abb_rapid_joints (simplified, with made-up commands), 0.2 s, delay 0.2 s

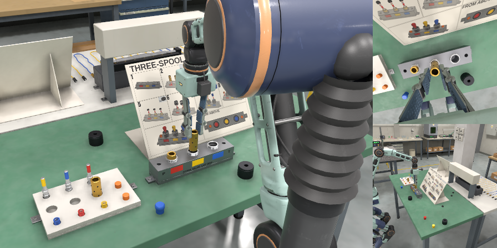R joints 7 20 -6 91 2 68 -14, 521 -105 136, 2 0 -100, 0 -100 0, 25. Torso joints 259. Base. Camera -265 410 695, 73 -46 -50, -52 -85 2
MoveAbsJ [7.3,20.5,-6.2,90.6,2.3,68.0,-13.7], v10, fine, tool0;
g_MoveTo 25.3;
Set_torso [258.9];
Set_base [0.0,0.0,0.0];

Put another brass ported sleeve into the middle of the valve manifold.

MoveAbsJ [7.3,21.9,-6.0,93.5,2.4,63.7,-13.7], v150, fine, tool0;
g_MoveTo 0.9;
Set_base [0.1,-0.1,0.0];
